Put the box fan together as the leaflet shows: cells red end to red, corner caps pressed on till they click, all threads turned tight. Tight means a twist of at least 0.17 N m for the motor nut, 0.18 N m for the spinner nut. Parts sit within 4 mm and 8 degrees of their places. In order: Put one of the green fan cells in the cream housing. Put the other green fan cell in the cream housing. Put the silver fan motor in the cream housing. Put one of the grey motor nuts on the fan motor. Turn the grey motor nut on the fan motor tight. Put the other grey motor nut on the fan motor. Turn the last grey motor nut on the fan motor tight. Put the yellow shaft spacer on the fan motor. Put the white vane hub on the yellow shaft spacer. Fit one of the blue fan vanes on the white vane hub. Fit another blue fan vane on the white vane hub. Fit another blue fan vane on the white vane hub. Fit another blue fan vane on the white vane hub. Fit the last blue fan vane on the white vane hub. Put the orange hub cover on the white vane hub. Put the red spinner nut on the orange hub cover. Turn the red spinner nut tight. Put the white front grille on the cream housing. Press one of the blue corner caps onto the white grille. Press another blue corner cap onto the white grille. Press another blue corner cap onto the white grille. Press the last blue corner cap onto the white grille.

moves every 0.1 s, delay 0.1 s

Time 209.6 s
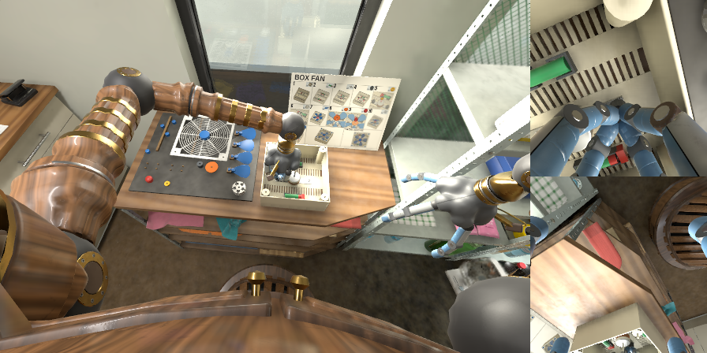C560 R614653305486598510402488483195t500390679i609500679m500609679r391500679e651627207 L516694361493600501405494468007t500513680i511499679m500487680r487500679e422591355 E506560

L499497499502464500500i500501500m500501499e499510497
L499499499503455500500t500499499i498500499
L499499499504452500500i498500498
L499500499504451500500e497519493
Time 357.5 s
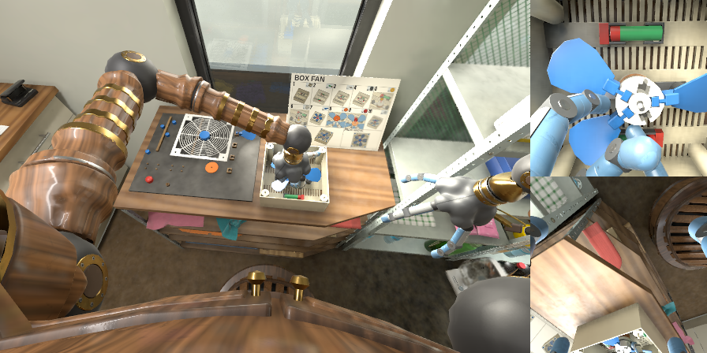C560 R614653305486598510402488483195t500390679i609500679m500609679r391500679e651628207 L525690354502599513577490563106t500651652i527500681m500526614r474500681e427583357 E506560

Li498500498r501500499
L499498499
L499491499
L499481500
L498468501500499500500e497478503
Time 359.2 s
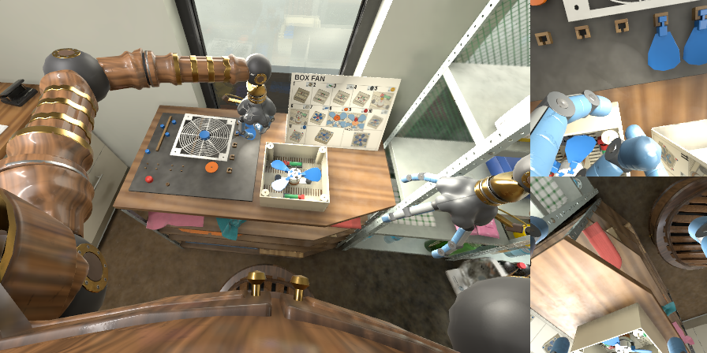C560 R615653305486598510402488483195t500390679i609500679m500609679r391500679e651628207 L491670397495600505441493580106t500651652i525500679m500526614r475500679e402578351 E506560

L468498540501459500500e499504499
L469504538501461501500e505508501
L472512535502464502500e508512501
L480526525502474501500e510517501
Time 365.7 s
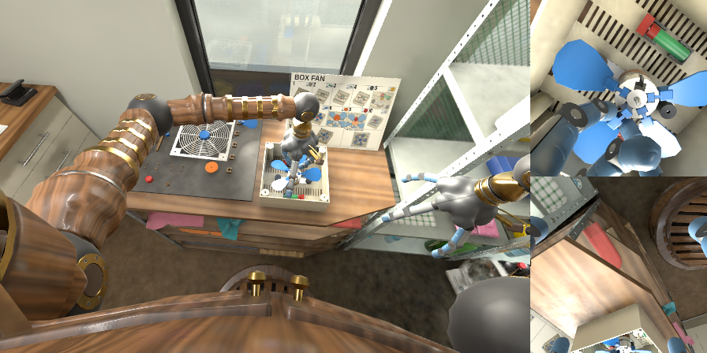C560 R614653305486598510402488483195t500390679i609500679m500609679r391500679e651628207 L533685367504600495474496404106t500651652i516500681m500526614r486500681e428606351 E506560

L499501499
hold
L499501499
hold
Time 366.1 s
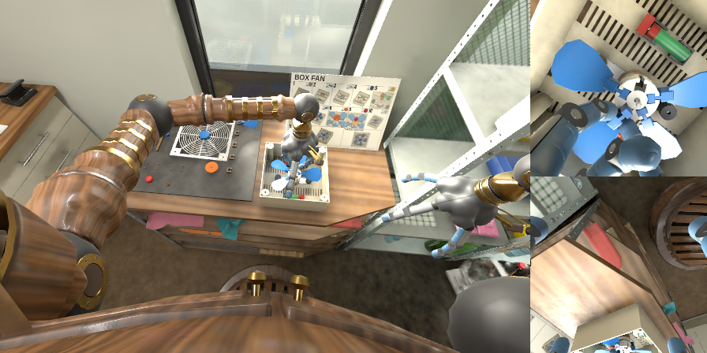C560 R614653305486598510402488483195t500390679i609500679m500609679r391500679e651628207 L533686367504600495474496404106t500651652i516500681m500526614r486500681e428606351 E506560

hold
hold
L499502500
L499506500
L499506499498500500500
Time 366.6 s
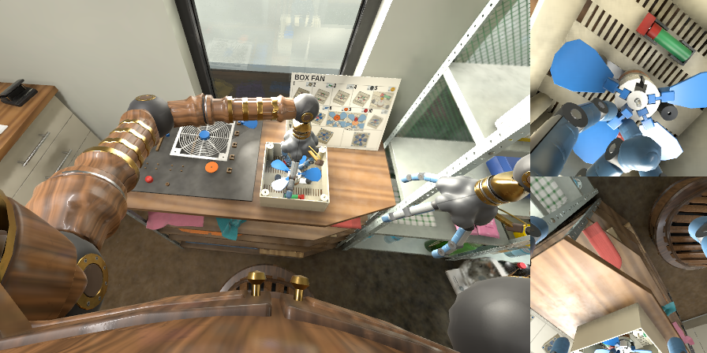C560 R614653305486598510402488483195t500390679i609500679m500609679r391500679e651628207 L533687367504600495474496404106t500651652i516500681m500526614r486500681e428607351 E506560

L499504500496500501500
L499504500495500501500
L500504500495500501500
L499504499497500501500
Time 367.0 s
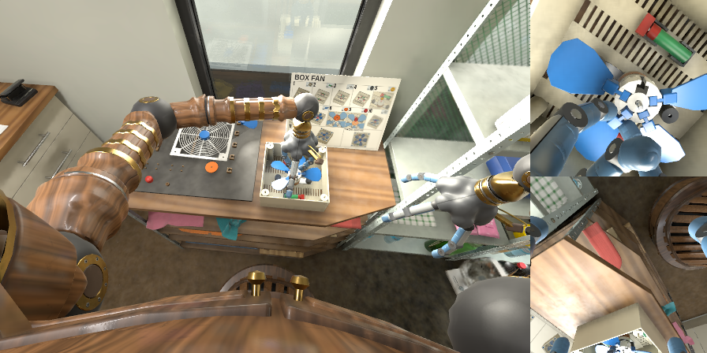C560 R614653305486599510402488483195t500390679i609500679m500609679r391500679e651628208 L533688367503599490474491404106t500651652i516500681m500526614r486500681e430608351 E506560

hold
hold
hold
Li505500501r495500501
hold
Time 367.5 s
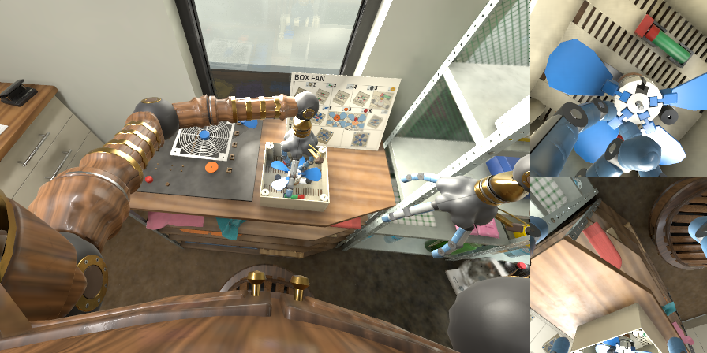C560 R614653305486598510402488483195t500390679i609500679m500609679r391500679e651628208 L533689367502599487474488404106t500651652i516500681m500526614r486500681e431608350 E506560

Li505500501r495500501
Li505500500r495501500
Lr495500500
Li505500500r495500500
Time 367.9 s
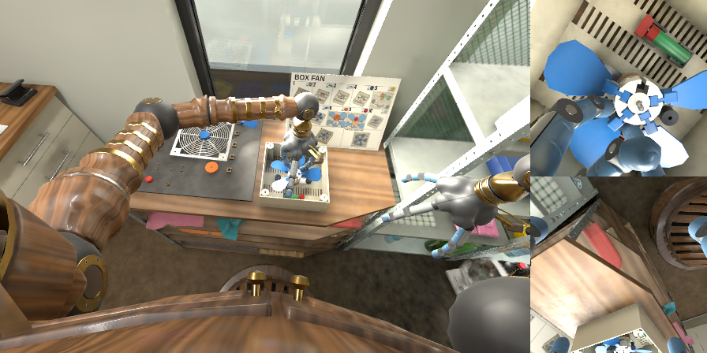C560 R614653305486598510402488483195t500390679i609500679m500609679r391500679e651628207 L533690367502599487474488404106t500651652i522500682m500526614r480500681e431608350 E506560

Li504500500r495500500
Li504500500
Li502500499r498500499
Li500500498r500500498
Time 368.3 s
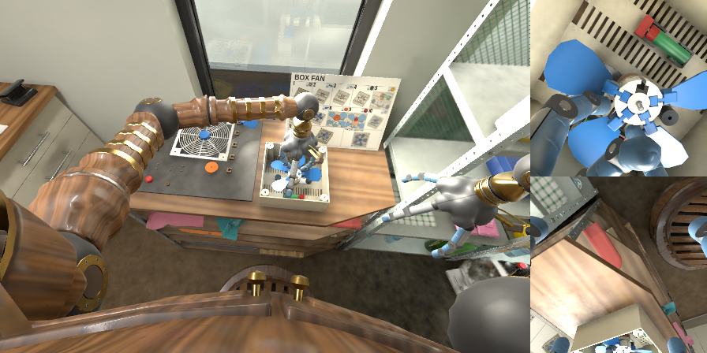C560 R614653305486598510402488483195t500390679i609500679m500609679r391500679e651628207 L533690367502599487474488404106t500651652i526500682m500526614r475500681e431608350 E506560

Li499500498
hold
L499498499i499500499
L499491499e503493503
L499481499
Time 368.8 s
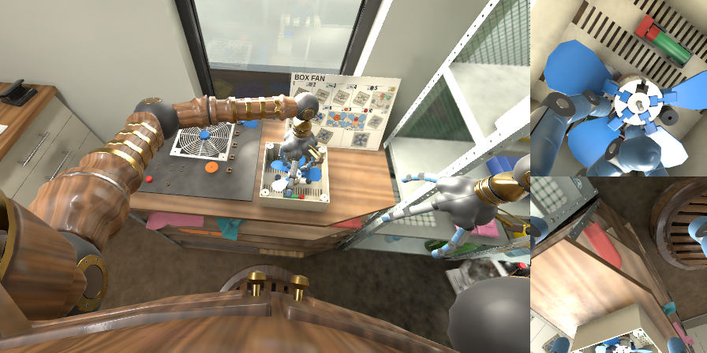C560 R614653305486598510402488483195t500390679i609500679m500609679r391500679e651628207 L533689367502599487474488404106t500651652i525500679m500526614r475500679e431608350 E506560

L499469500
L497461502500502500500
L488461511500508500500e495476508
L478467525501514500500e489475507
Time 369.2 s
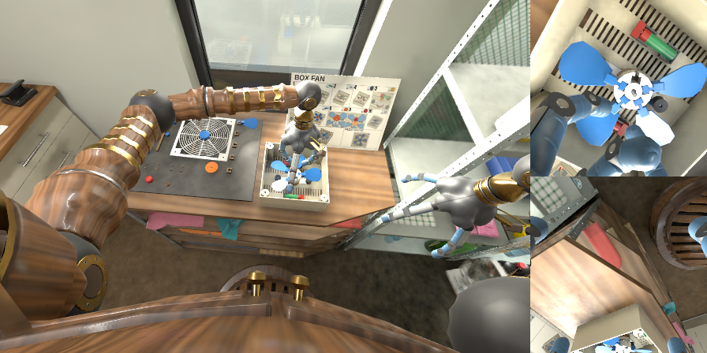C560 R614653305486598510402488483195t500390679i609500679m500609679r391500679e651628207 L533677367502599488473489404106t500651652i524500679m500526614r475500679e429603352 E506560

L469486536502520499500e484483503
L462505543502525499500e482490500
L460512546502526500500e485493499
L460512546503526500500e489493500
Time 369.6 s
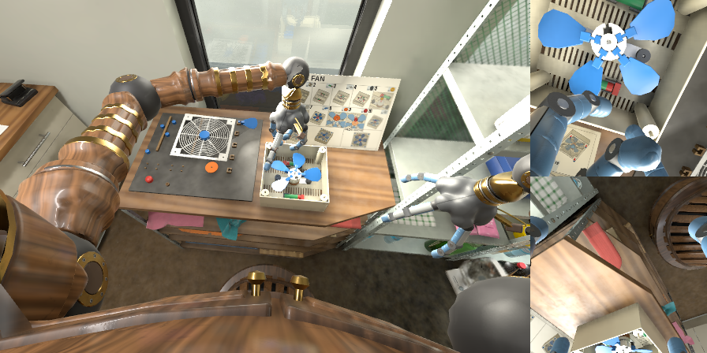C560 R614653305486598510402488483195t500390679i609500679m500609679r391500679e651628207 L520671383500599490446491417106t500651652i524500679m500526614r475500679e422594354 E506560

L461512546503526500500e491493500
L461512545503526500500e493494500
L460512545503527501500e495495500
L460512546502527501500e500497501
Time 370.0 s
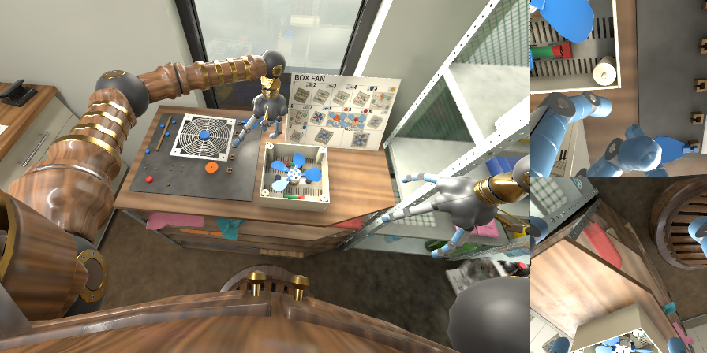C560 R615653305486598510402488483195t500390679i609500679m500609679r391500679e651628207 L502677403497600493417494445106t500651652i524500679m500526614r475500679e417591353 E506560

L460512546502526501500e502498501
L461512545503525501500e504497502
L463511542503524502500
L468510537502522502500
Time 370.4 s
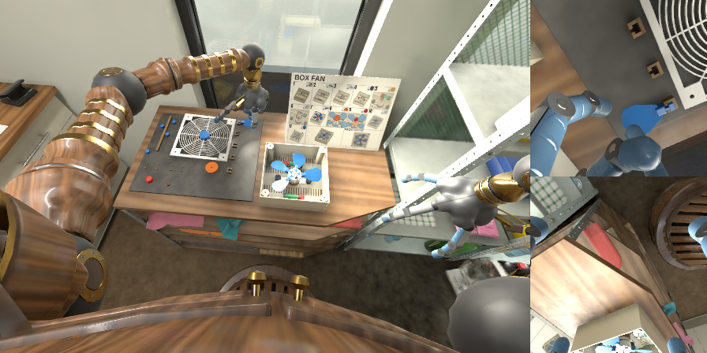C560 R615653305486599510402488483195t500390679i609500679m500609679r391500679e651628207 L485682424494600497402493483106t500651652i524500679m500526614r475500679e417590354 E506560

L477512526502515501500
L487514515502508501500
L494509505
L498503500501501501500
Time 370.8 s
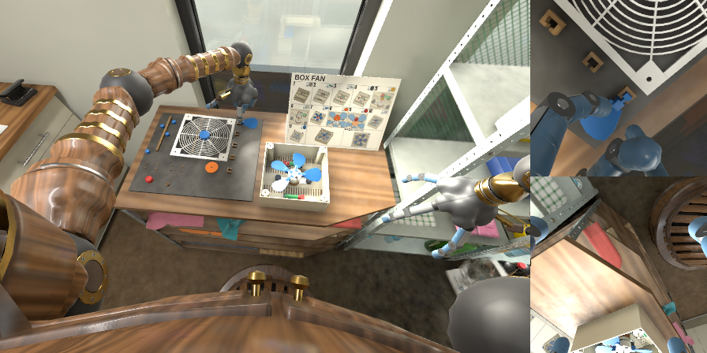C560 R615653305486599510402488483195t500390679i609500679m500609679r391500679e651628207 L474688437492600500401492508106t500651652i524500679m500526614r475500679e421591354 E506560

hold
L500499499501500500500
L500501499
L499509499
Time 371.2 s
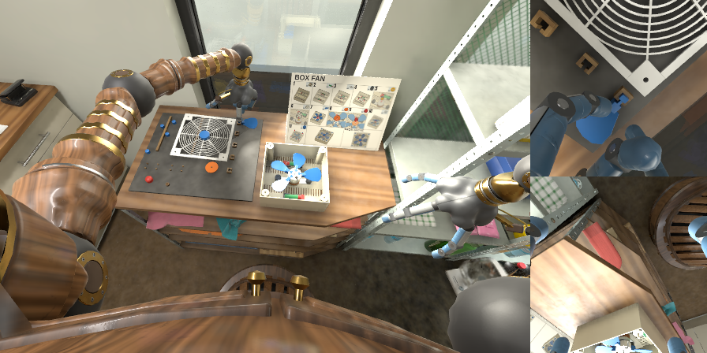C560 R615653305486598510402488483195t500390679i609500679m500609679r391500679e651628207 L474689437491600501401491509106t500651652i524500679m500526614r475500679e421592354 E506560

L499517498
L499518498
L499514498
L499510499e508504500
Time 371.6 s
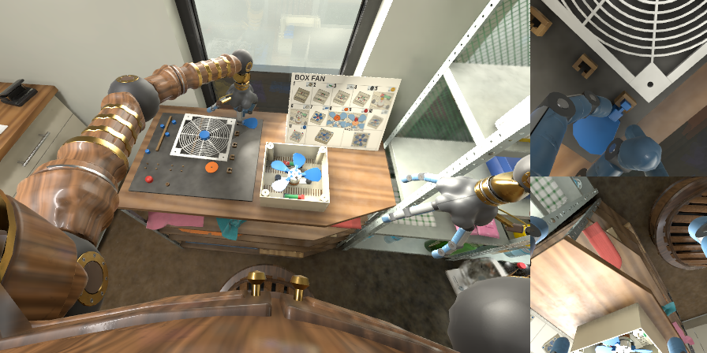C560 R615653305486599510402488483195t500390679i609500679m500609679r391500679e651628207 L474695437491600501401491509106t500651652i524500679m500526614r475500679e423595353 E506560

L500508499e509502501
hold
hold
hold
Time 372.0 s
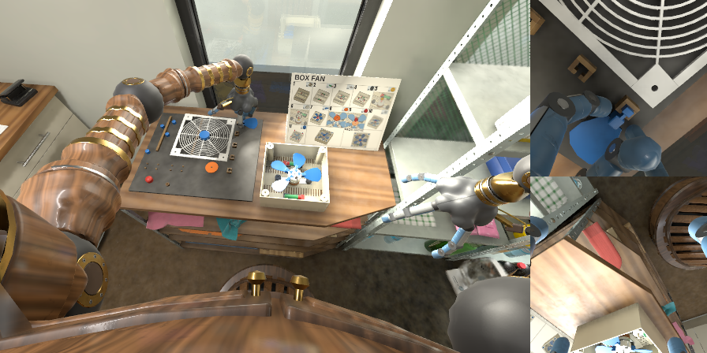C560 R615653305486598510402488483195t500390679i609500679m500609679r391500679e651628207 L474699437491600501401491509106t500651652i524500679m500526614r475500679e424597353 E506560

hold
Li495500500r505500500
hold
Li495500500r505500500
Li495500500r505500500
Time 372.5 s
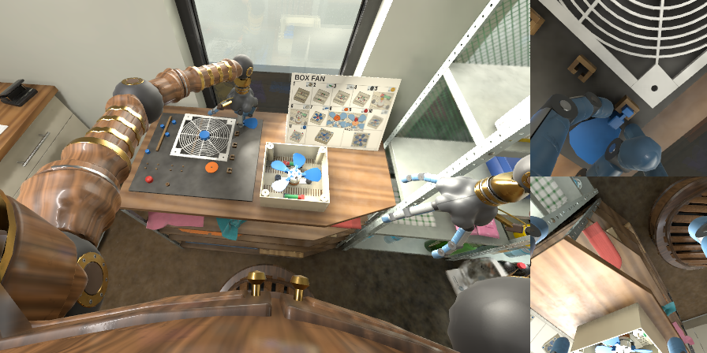C560 R615653305486598510402488483195t500390679i609500679m500609679r391500679e651628207 L474699437491600501401491509106t500651652i521500679m500526614r478500679e424597353 E506560

Li495500500r505500500
Li495500499r505500499
Li495500499r505500499
L499500499i495500499r505500499
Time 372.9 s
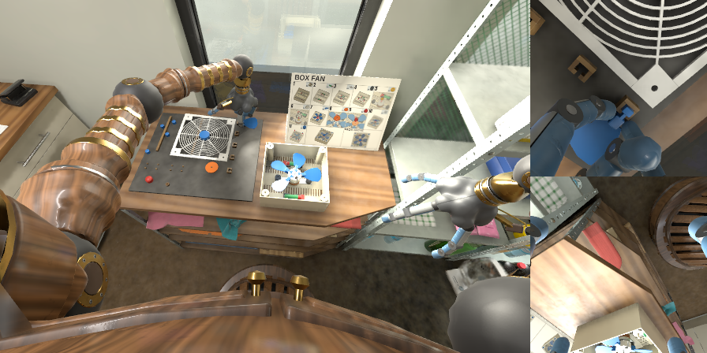C560 R615653305486598510402488483195t500390679i609500679m500609679r391500679e651628207 L474699437491600501401491509106t500651652i518500680m500526614r483500680e424597353 E506560

Lr505500499
Li494501499r505499499
Li493501498r506499498
Lr507499498
L499499499
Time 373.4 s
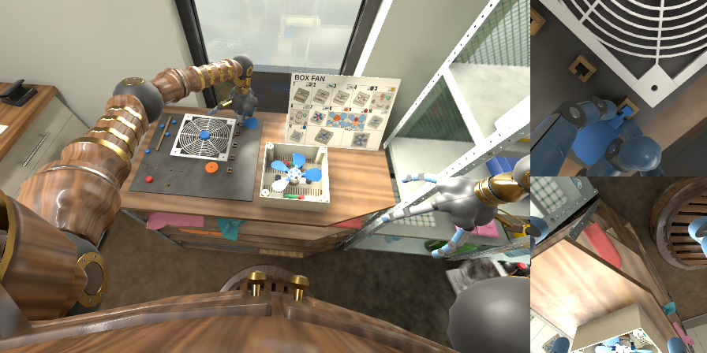C560 R615653305486598510402488483195t500390679i609500679m500609679r391500679e651628207 L474698437491600501401491509106t500651652i517500681m500526614r484500681e424596354 E506560

L499492499
L499482499
L499467499
L501456496
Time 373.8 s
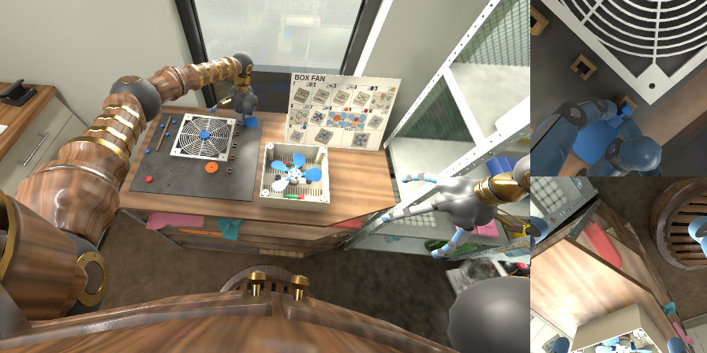C560 R615653305486599510402488483195t500390679i609500679m500609679r391500679e651628207 L474695437491600501401491509106t500651652i516500681m500526614r486500681e422595353 E506560

L509454483499505500500e485475502
L519460469499511500500
L528475457498516500500
L534489449497519500500i493500498e495496499
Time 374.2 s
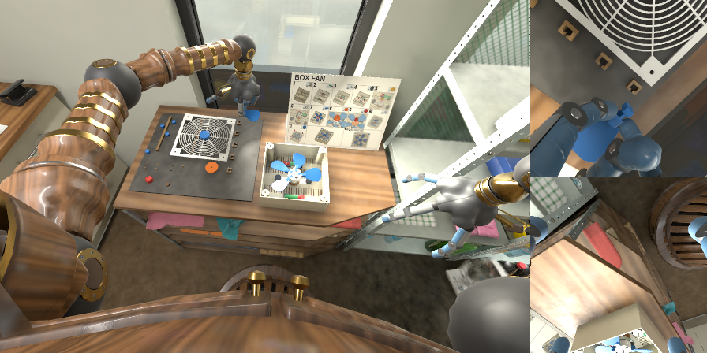C560 R615653305486598510402488483195t500390679i609500679m500609679r391500679e651628207 L479676430491600502402491517106t500651652i516500681m500526614r486500681e414585354 E506560

L536495447497519500500e500498500
L537495446497519499500e503499501
L537496445497520499500e507500502
L536496445498520500500e511500503
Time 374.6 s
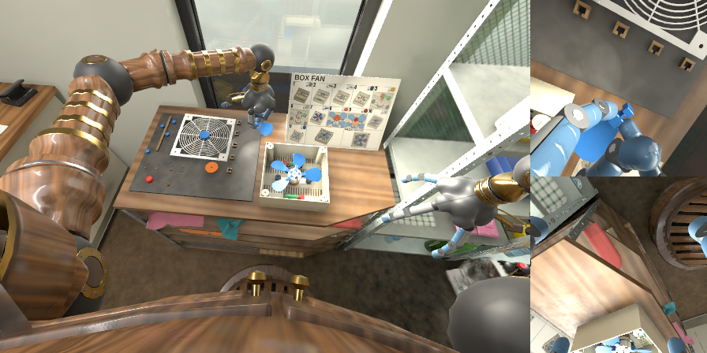C560 R615653305486598510402488483195t500390679i609500679m500609679r391500679e651628207 L495672408492600502411492544106t500651652i516500682m500526614r486500681e412583354 E506560

L536496445498520500500e515500504
L537495445497520500500e520501505
L537495445497520500500e524502505
L537496446497519500500e527502505
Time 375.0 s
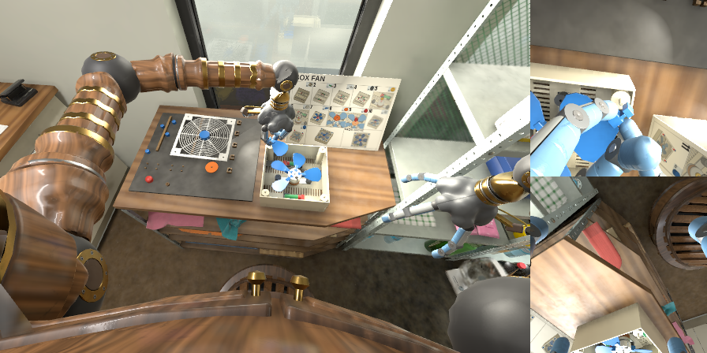C560 R615653305486598510402488483195t500390679i609500679m500609679r391500679e651628207 L511670384492600503429493570106t500651652i516500682m500526614r486500681e417582356 E506560

L536497446498519500500e530502505
L534500448498519500500e531504504
L528513457498515500500e529509502
L520527469498511499500e524516499
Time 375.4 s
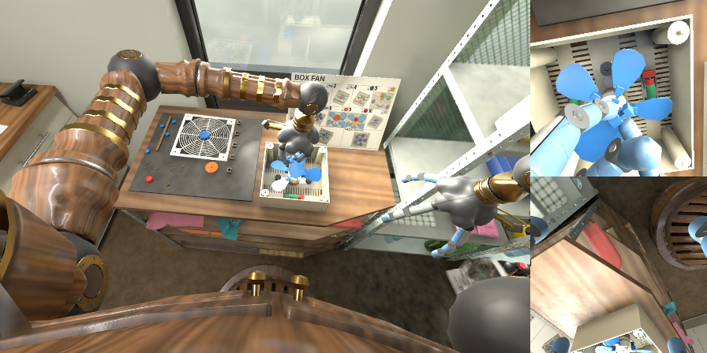C560 R614653305486598510402488483195t500390679i609500679m500609679r391500679e651628207 L528670361492600503452494588106t500651652i516500682m500526614r486500681e430583358 E506560

L510532483499506499500
L502528494
L499516498
hold
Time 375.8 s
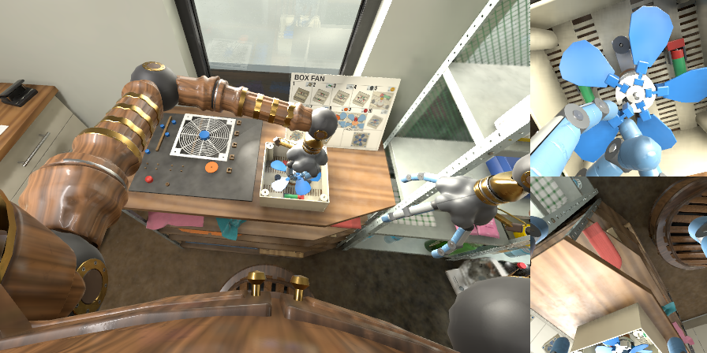C560 R614653305486599510402488483195t500390679i609500679m500609679r391500679e651628208 L534682352493600502462495592106t500651652i516500682m500526614r486500681e437590357 E506560

hold
hold
L500500500499498500500
L500501500499496501500
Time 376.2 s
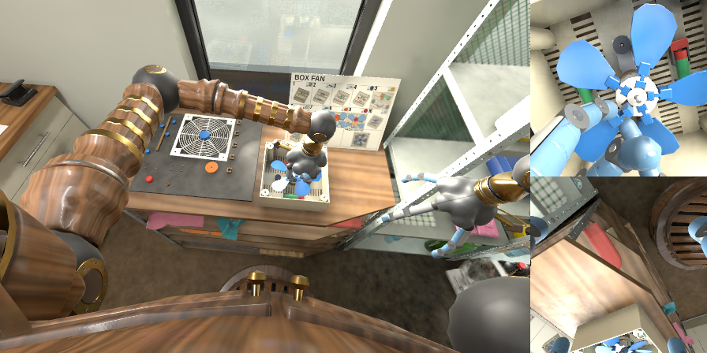C560 R614653305486598510402488483195t500390679i609500679m500609679r391500679e651628207 L534683352493600502462495592106t500651652i516500682m500526614r486500681e437591357 E506560

L500501499499496502500
L499500499499496501500
L499501499500497501500
hold
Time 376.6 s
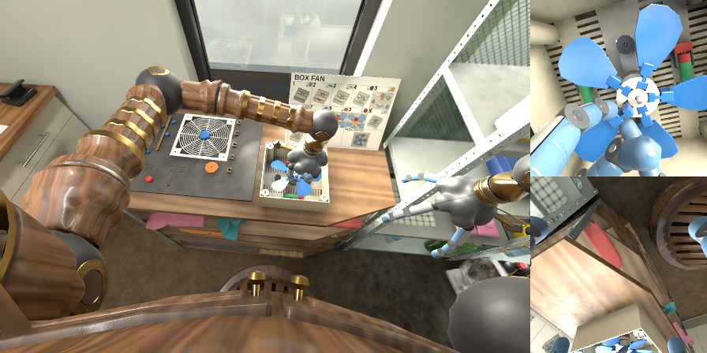C560 R614653305486598510402488483195t500390679i609500679m500609679r391500679e651628207 L534684352491600500456496590106t500651652i516500682m500526614r486500681e438592357 E506560

hold
L499500499
L499501499
L499501499
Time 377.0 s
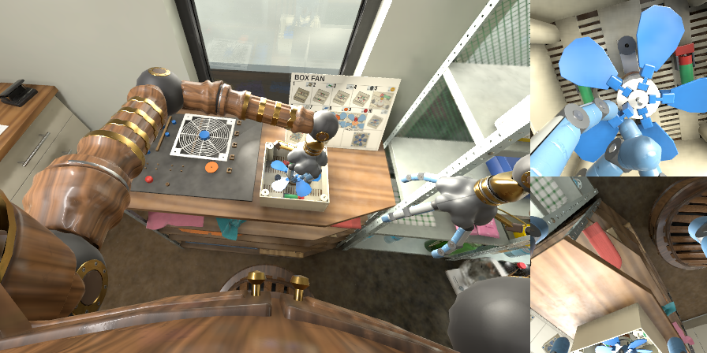C560 R614653305486598510402488483195t500390679i609500679m500609679r391500679e651628207 L534685352490600500455496589106t500651652i516500682m500526614r486500681e439592357 E506560

L499501499
L499501499
L499501499
hold
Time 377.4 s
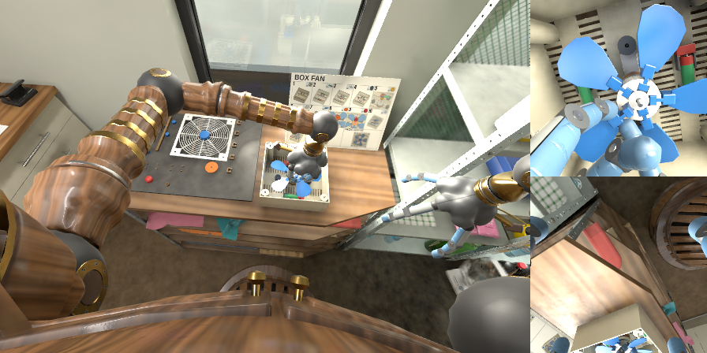C560 R614653305486598510402488483195t500390679i609500679m500609679r391500679e651628207 L534686352490600500455496589106t500651652i516500682m500526614r486500681e439592357 E506560

L499500499
hold
hold
hold
L499503499
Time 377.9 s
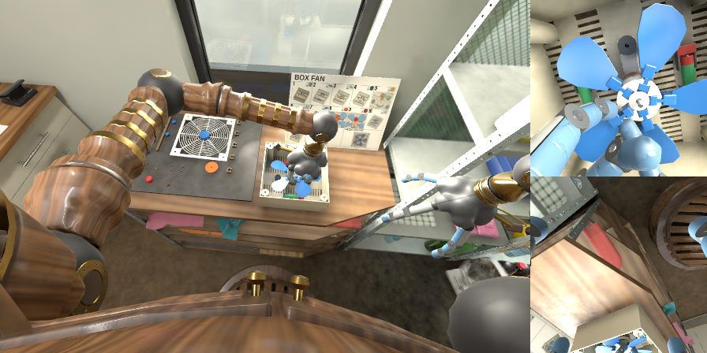C560 R614653305486598510402488483195t500390679i609500679m500609679r391500679e651628207 L534686352490600500455496589106t500651652i516500682m500526614r486500681e439593356 E506560

L499507499
L499507499502500500500
L499506499504500501500
hold
